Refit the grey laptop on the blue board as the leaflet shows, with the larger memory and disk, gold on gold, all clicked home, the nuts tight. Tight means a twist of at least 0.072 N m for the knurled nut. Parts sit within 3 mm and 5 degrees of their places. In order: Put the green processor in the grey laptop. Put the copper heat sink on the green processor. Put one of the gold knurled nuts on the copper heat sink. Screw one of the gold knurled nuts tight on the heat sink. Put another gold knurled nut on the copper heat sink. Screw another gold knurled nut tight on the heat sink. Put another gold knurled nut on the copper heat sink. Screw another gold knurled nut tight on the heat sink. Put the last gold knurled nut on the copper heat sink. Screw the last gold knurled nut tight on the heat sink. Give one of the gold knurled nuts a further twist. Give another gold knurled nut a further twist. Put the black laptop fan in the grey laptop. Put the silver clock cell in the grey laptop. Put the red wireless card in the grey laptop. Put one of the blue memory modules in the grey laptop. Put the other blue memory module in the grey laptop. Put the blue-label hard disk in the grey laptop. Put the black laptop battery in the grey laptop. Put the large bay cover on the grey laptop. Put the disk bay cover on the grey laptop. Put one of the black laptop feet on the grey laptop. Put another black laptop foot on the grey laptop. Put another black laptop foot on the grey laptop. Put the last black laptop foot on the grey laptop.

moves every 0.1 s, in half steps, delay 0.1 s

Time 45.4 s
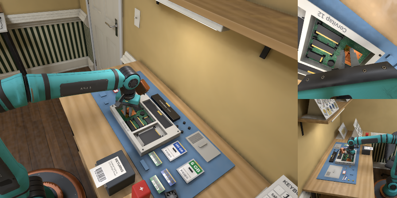C542 R489676414500600500402500520016

R494496499
R489496498
R488496490
R490498480
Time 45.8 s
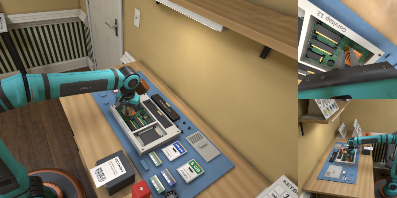C542 R489676414500600500402500520016

R490498471
R490498469
R497498478
R501498487
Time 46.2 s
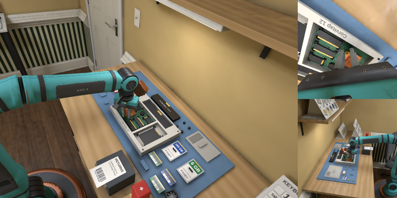C542 R488676409500600500402500520016

R507498505
R506498519
R506498527
R506498527
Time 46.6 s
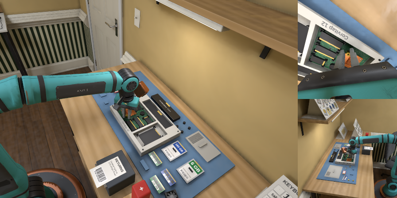C542 R489676411500600500402500520016

R500498518
R494498509
R489496494
R488496480
